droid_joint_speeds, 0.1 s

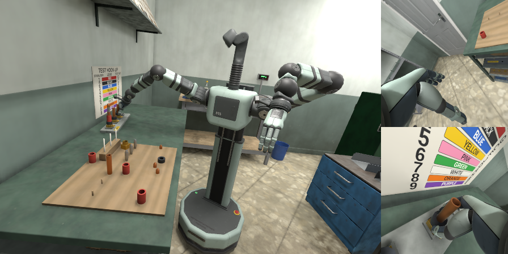R joints 124 34 -65 85 -10 -7 81, 271 -764 64, 28 -18 -94, -53 -85 0, 32, tips 12 17 105, 20 62 105, 5 61 105, -9 35 47. L joints 151 49 50 110 65 -8 -33, 505 266 242, 0 0 -100, -100 0 0, 81, tips 13 10 103, 18 -89 104, 3 -89 105, -11 -90 102. Torso joints 706. Base. Camera 1087 291 455, -83 -44 -34, -50 86 11

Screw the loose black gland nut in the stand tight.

[0.29, 0.56, -0.55, -0.23, -1.40, 0.69, -1.83, 0.58, 0.002, -0.012, 0.001, 0.001, 0.023, 0.001, 0.000, 0.011, 0.001, 0.000, 0.000, 0.000, 0.00, 0.00, 0.00, 0.01, 0.00, 0.01, 0.00, 0.00, 0.000, 0.000, 0.000, 0.000, 0.000, 0.000, 0.000, 0.000, 0.000, 0.000, 0.000, 0.000, 0.003, 0.000, 0.000, 0.00]
